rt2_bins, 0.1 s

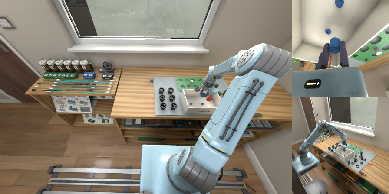R 542 -221 108, 0 1 -100, 74 67 1, 26. Base. Camera 16 187 698, 63 2 -78, 3 -100 0

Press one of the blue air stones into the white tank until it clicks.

0 127 128 122 126 129 126 196 128 128 128
